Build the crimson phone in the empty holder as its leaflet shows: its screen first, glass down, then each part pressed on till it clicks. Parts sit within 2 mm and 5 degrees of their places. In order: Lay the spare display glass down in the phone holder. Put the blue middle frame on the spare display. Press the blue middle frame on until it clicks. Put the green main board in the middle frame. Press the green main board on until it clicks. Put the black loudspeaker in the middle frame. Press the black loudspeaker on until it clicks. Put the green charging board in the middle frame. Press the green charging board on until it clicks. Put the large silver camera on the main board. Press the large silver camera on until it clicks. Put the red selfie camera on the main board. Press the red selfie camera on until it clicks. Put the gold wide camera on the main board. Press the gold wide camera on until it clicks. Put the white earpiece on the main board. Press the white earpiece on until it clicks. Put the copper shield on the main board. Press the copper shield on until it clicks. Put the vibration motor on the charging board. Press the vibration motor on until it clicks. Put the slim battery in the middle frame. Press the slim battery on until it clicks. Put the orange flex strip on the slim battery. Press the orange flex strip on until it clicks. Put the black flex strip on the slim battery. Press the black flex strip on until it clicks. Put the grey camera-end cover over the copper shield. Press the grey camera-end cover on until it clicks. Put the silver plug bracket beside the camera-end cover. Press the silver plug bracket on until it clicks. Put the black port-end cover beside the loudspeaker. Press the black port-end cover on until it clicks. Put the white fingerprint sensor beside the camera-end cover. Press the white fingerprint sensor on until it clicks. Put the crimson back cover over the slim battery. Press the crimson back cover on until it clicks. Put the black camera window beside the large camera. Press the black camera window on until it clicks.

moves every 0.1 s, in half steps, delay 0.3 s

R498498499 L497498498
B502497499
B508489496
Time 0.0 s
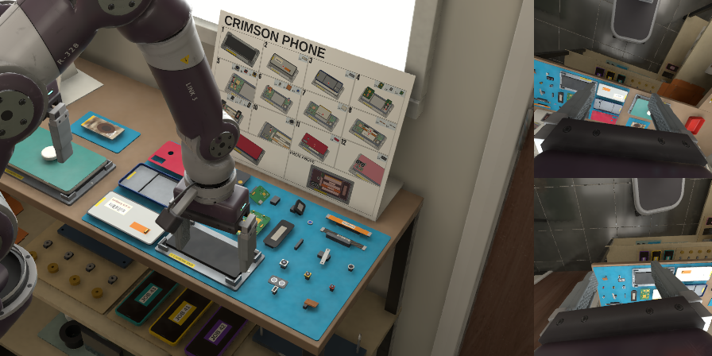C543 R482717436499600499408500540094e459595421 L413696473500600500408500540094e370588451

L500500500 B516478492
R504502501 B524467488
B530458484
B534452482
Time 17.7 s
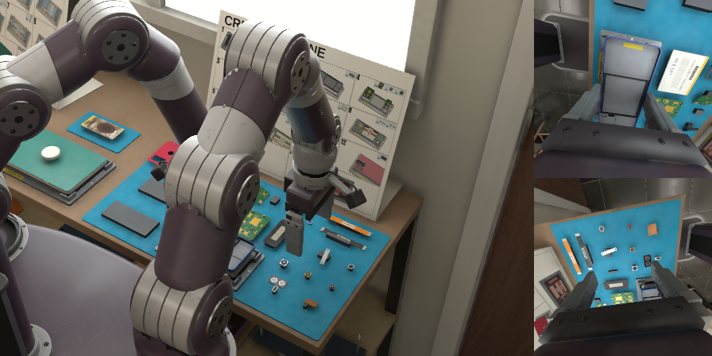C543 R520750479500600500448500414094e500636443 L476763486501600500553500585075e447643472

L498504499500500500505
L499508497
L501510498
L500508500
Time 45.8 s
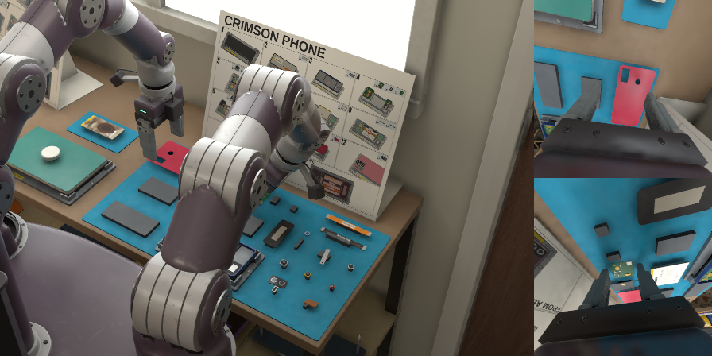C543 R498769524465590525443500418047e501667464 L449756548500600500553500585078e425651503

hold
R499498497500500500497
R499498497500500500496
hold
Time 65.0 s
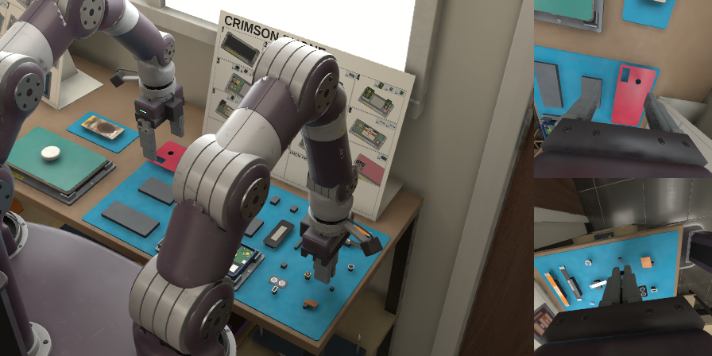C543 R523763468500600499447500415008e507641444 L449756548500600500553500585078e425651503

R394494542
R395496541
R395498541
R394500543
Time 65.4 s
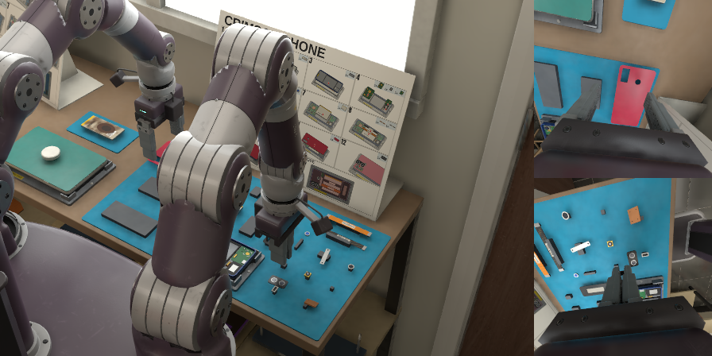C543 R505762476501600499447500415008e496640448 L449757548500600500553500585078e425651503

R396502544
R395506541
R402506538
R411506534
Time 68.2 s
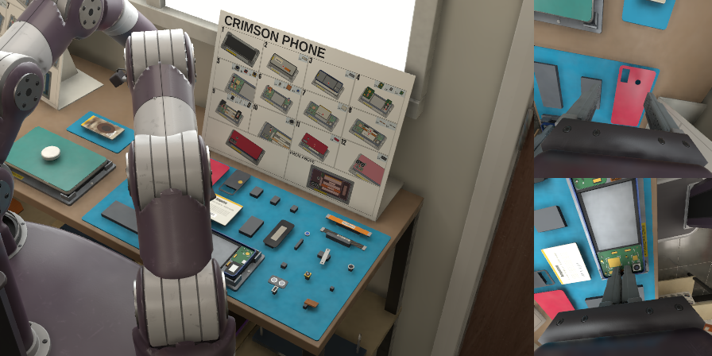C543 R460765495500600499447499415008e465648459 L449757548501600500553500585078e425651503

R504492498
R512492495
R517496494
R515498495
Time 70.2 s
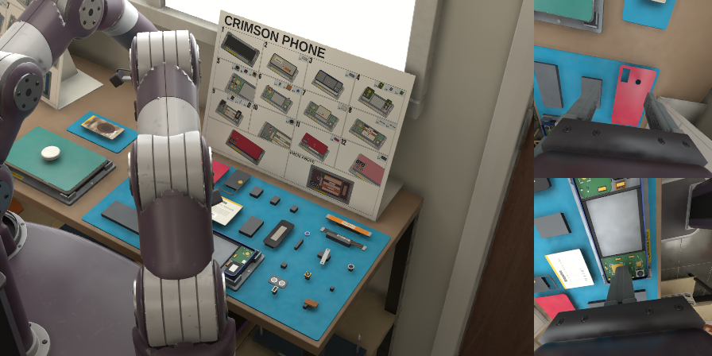C543 R463766495500600500447500415000e467648459 L449756548501600500553500585078e425651503

R503488495
R522480490
R546478481500500500517
R571482470
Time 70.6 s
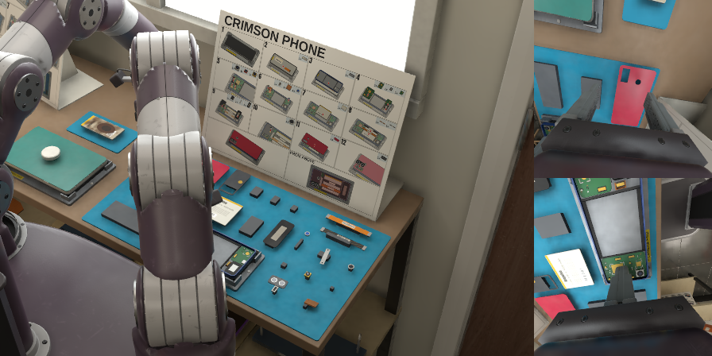C543 R463766495500600500447500415000e467648459 L449757548501600500553500585078e425651503

R587488463
R594490462
R596494463499500497500
R596496463
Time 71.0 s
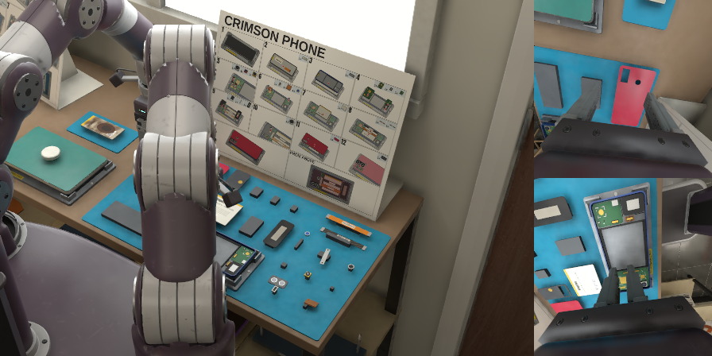C543 R476762489499600500447499415017e476643455 L449756548501600500553500585078e425651503

R594498462
R597502461
R597506461
R587506465
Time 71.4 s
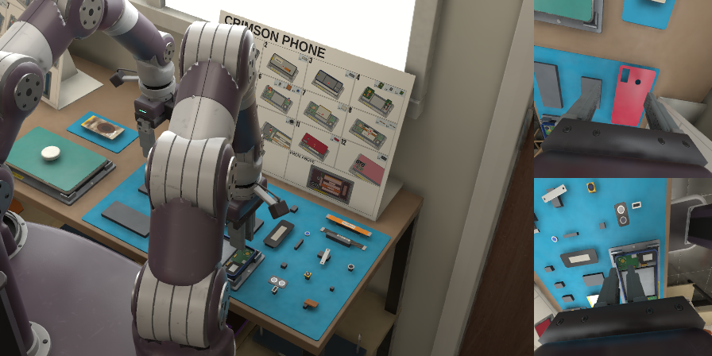C543 R493761483499600500447499415017e485641452 L449757548501600500553500585078e425651503

R573506471
R554504478
R537502484
R518500492
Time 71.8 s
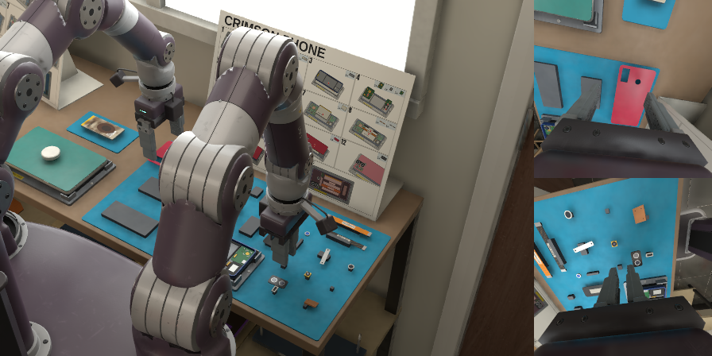C543 R513763475499600499447499415017e500642448 L449756548500600500553500585078e425651503

hold
hold
hold
hold
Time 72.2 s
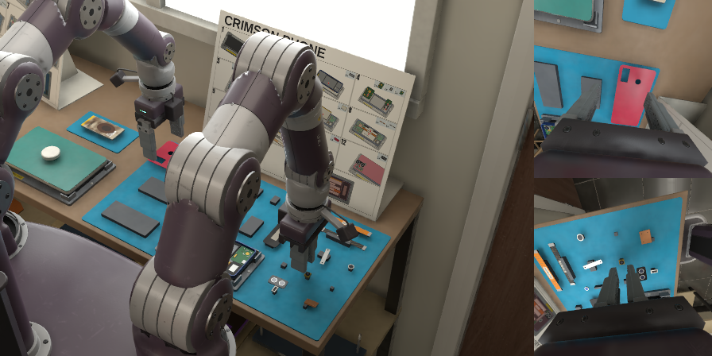C543 R518763473500600499447499415017e503642447 L449756548500600500553500585078e425651503

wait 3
R506510494
R512520491
R512524491
R506522494
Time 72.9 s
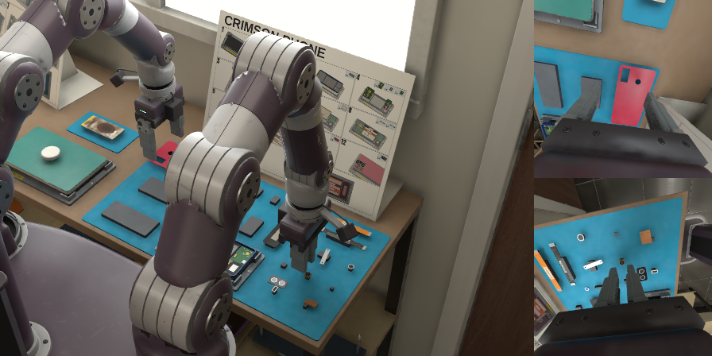C543 R518763473500600499447499415017e503643447 L449756548500600500553500585078e425651503

R501516498
R498510499
hold
hold
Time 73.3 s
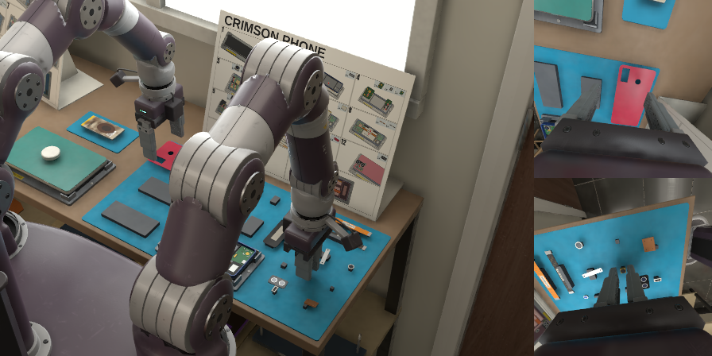C543 R520769471500600499447499415017e506647448 L449756548500600500553500585078e425651503

R499498497
R499498497500500500497
hold
R500498500500500500497
hold
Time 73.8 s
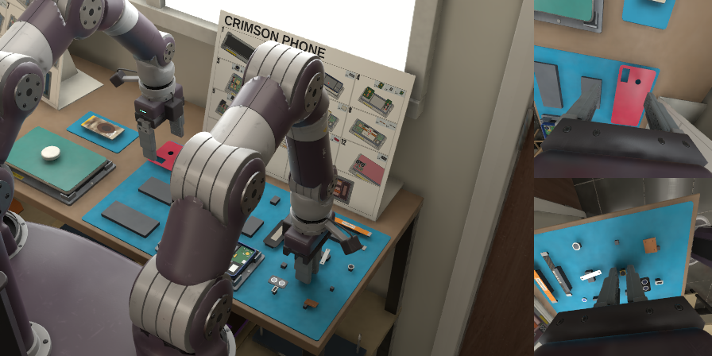C543 R520769471500600499447499415017e506647449 L449756548500600500553500585078e425651503

R499498497500500500497
hold
R499490497
R498472499
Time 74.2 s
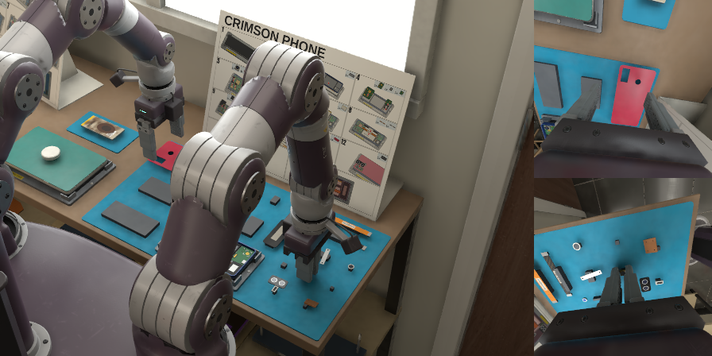C543 R520769472500600499447499415009e506647449 L449756548500600500553500585078e425651503

R487462502
R465468508500500500496
R436478514500500500509
R413484521
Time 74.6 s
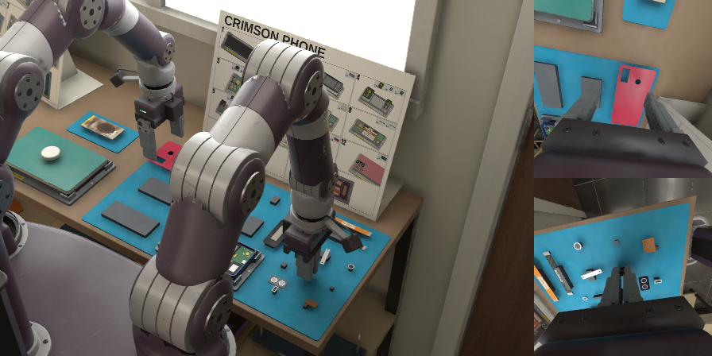C543 R520766472500600499447499415009e504643447 L449757548500600500553500585078e425651503

R401490523
R397492526
R397496526
R395498525
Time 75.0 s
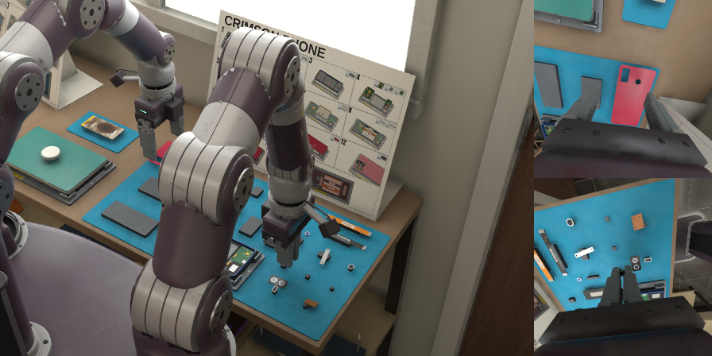C543 R506762475501600499447500415010e493640449 L449756548500600500553500585078e425651503

R395502525
R397504526
R404506522
R413508521
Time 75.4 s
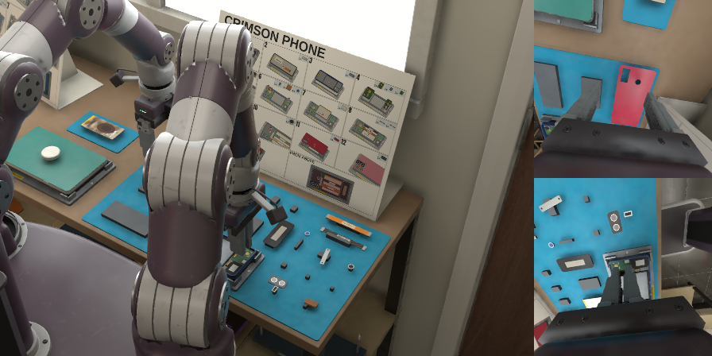C543 R485761481501600499447500415010e479641452 L449756548500600500553500585078e425651503

R430506517
R450504510
R471502506
R487502502
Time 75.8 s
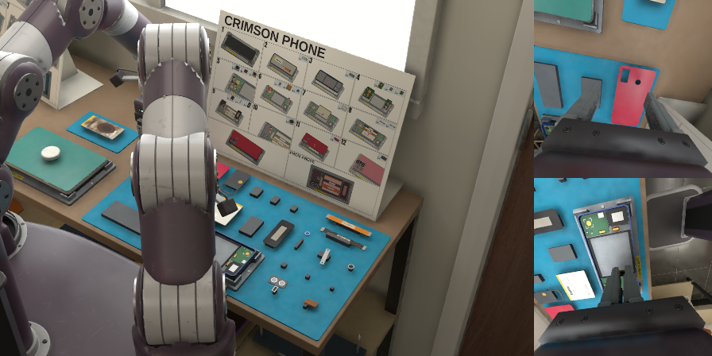C543 R466763486501600499447500415010e468643454 L449757548500600500553500585078e425651503

hold
hold
hold
hold
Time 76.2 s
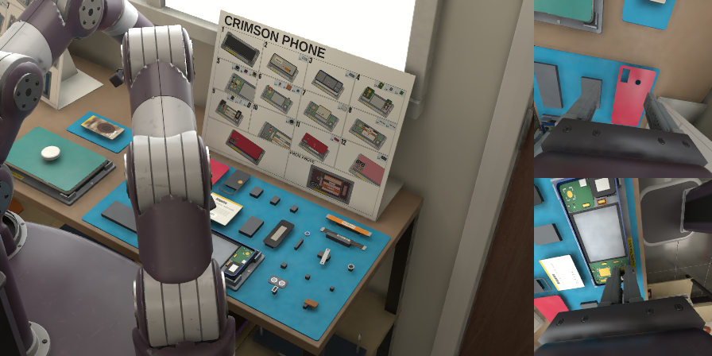C543 R461763488501600499447500415010e466644455 L449757548501600500553500585078e425651503

hold
R502498497
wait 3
R501502498500500500505
R499504497
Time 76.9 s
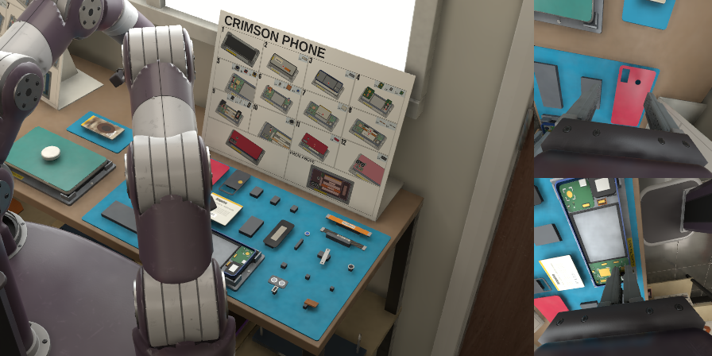C543 R461763488501600499447500415010e466644455 L449757548501600500553500585078e425651503

R499506497
R499506497502498501500
hold
R502502497500500500510
R501500498500500500506
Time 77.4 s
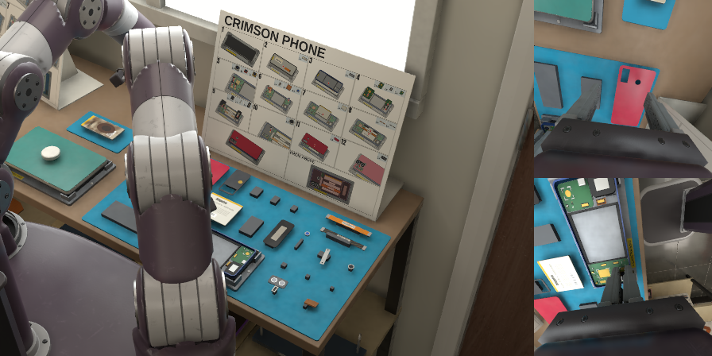C543 R461765488501600499447500415009e466645455 L449757548501600500553500585078e425651503

hold
hold
hold
hold
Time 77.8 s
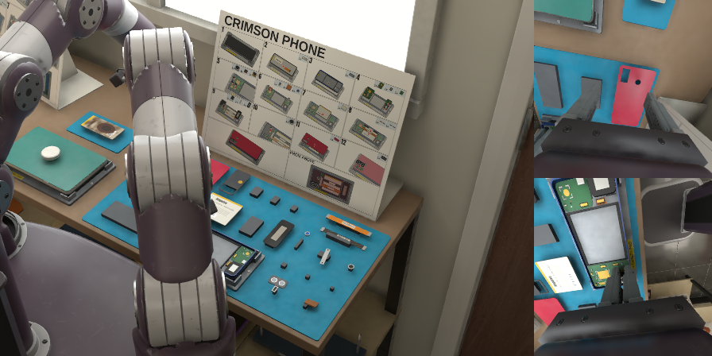C543 R461765488500600499448500415009e466646456 L449757548501600500553500585078e425651503

hold
R501494498
R502492497
R507492492
R513496489
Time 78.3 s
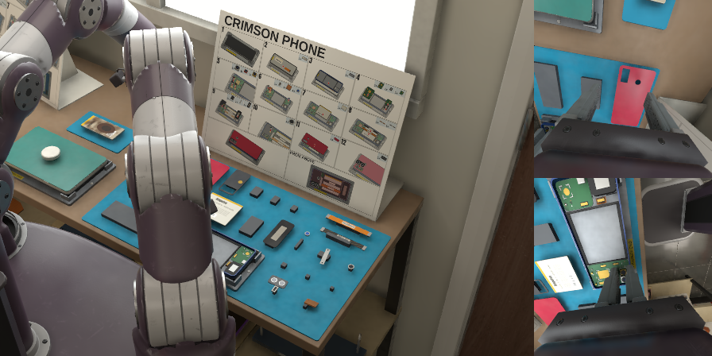C543 R461765488500600500448500415015e466645455 L449757548501600500553500585078e425651503

hold
hold
hold
R499498497500500500485
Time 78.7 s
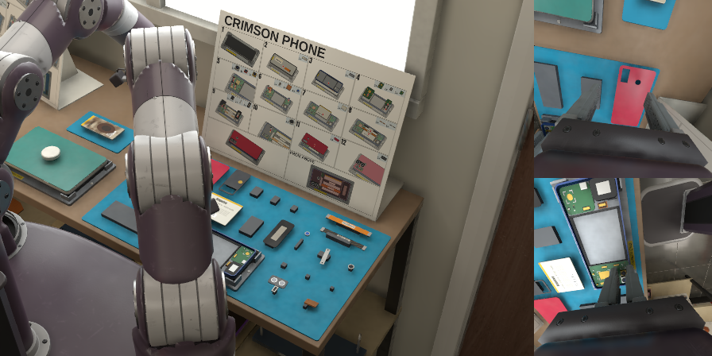C543 R463764487500600500448500415015e467644455 L449757548501600500553500585078e425651503

hold
hold
hold
R501502498
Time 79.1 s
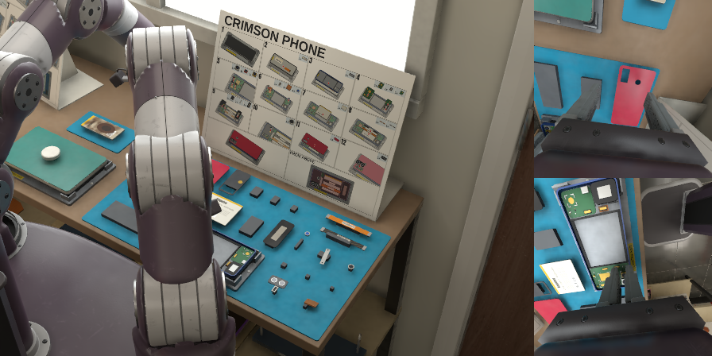C543 R463764487500600499448500415000e467644455 L449757548501600500553500585078e425651503

R501506498
R501508498
R501508498
R499508497
R499512497
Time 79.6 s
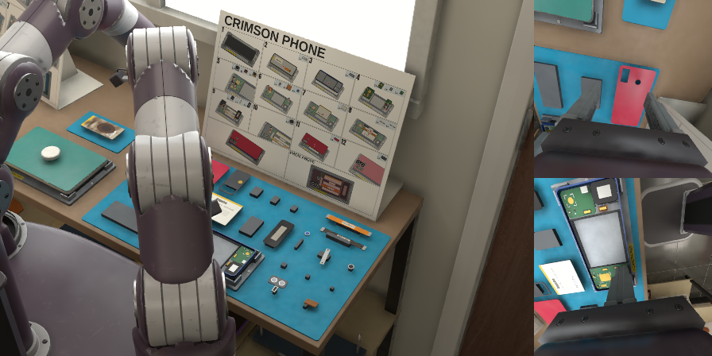C543 R463765487500600499448500415000e467645455 L449757548501600500553500585078e425651503

hold
hold
R500498496
R503488495
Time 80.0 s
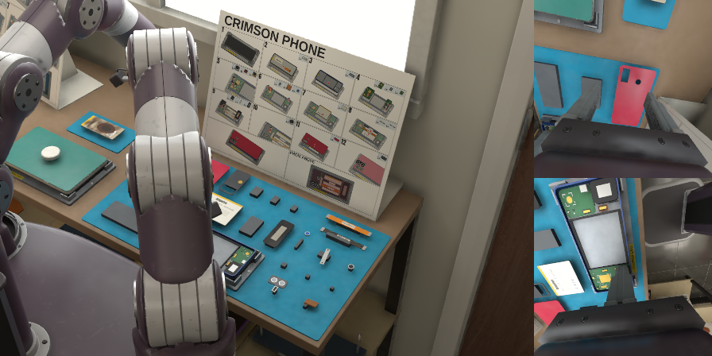C543 R463766487500600500448500415000e467645456 L449756548501600500553500585078e425651503

R520482486
R542480476500500500520
R565484464
R578488458
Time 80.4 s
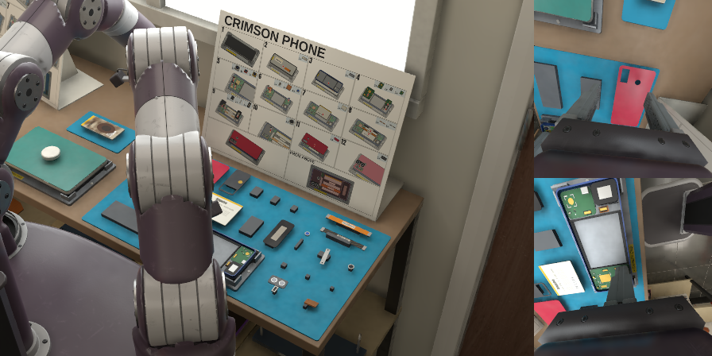C543 R464764486500600499448500415000e468644454 L449757548501600500553500585078e425651503

R584492454
R585496453
R585500453
R584504454499502497500
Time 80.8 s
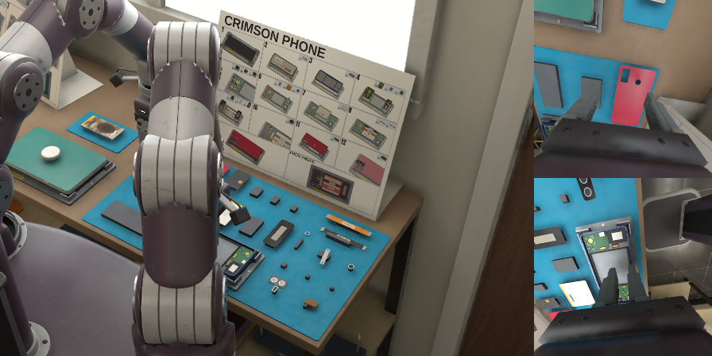C543 R479761478499600500448499415020e478639450 L449756548501600500553500585078e425651503

R576506456
R566508462
R548506473
R533504480
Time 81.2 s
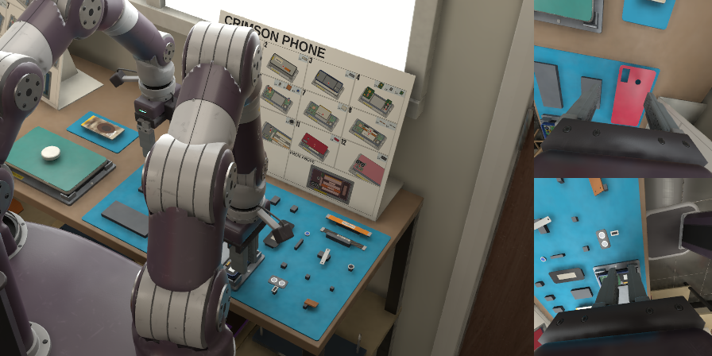C543 R496762469499600500447499415020e489638446 L449756548501600500553500585078e425651503

R518500489
R505500496
hold
hold
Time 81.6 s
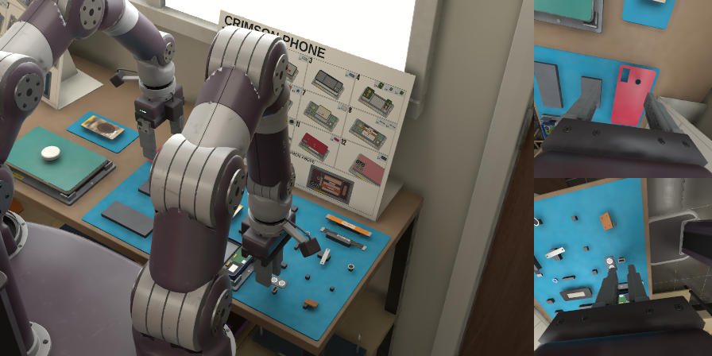C543 R503763464499600499447499415020e494639445 L449756548500600500553500585078e425651503

hold
hold
R507510495
R513520489
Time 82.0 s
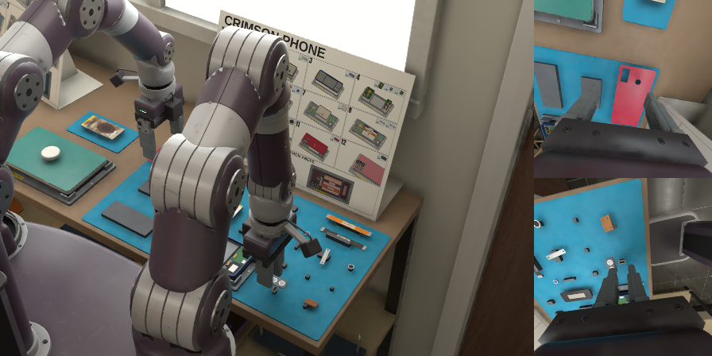C543 R503763464500600499447499415020e495639445 L449756548500600500553500585078e425651503

R512524491
R506522494
R502516497
R499510497
